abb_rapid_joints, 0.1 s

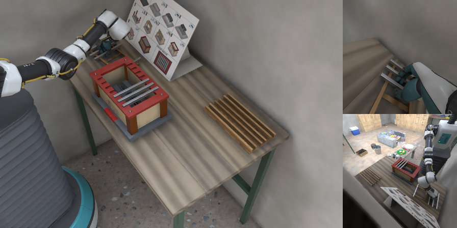R joints 58 -12 44 34 -86 -73, 621 18 26, 2 10 -99, 11 99 10, 19, tips 15 30 125, 23 64 125, 7 64 126, -10 40 66, -21 39 59. Torso joints 311. Base. Camera -196 -1030 1071, 51 41 -76, 62 -78 0
MoveAbsJ [57.8,-12.2,43.7,33.9,-85.8,-73.3], vmax, fine, tool0;
g_MoveTo 19.0;
Set_thumb [14.8,29.8,124.6];
Set_index [23.5,63.8,125.0];
Set_middle [6.6,63.8,125.8];
Set_ring [-9.9,40.4,65.9];
Set_little [-21.0,38.8,59.4];
Set_torso [310.8];
Set_base [0.0,0.0,0.0];

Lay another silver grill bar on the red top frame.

MoveAbsJ [57.9,-12.2,43.5,34.0,-85.7,-73.5], vmax, fine, tool0;
g_MoveTo 18.8;
Set_thumb [14.8,29.4,124.6];
Set_index [23.5,63.4,125.0];
Set_middle [6.6,63.7,124.7];
Set_little [-21.4,39.2,58.6];
Set_base [-0.2,-0.2,0.0];
